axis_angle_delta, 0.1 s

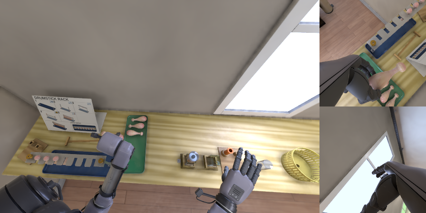R 447 -165 414, 89 -5 -45, 46 1 89, 96, tips 15 -12 123, 26 105 124, 5 106 125, -16 106 122, -40 102 103. L 268 349 270, 63 43 -65, 66 16 74, 38, tips 15 -20 124, 23 -73 125, 5 -72 125, -12 -43 56, -28 -40 52. Base. Camera 218 38 938, 45 30 -84, 55 -83 0

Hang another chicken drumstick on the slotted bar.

right position: 0.0 0.0 0.0; rotation: -0.26 -0.44 -0.86 0.1; index: 0.0 0.0 0.0; ring: 0.0 0.0 0.0
left position: -5.6 2.5 -0.1; rotation: 0.71 0.63 0.31 11.2; gripper: 2.3; thumb: 0.1 -1.2 -0.2; index: -0.1 0.8 -0.2; middle: 0.0 0.5 -0.1; ring: 0.0 0.0 0.0; little: 0.0 0.0 0.1
base: 0.0 0.0 0.0
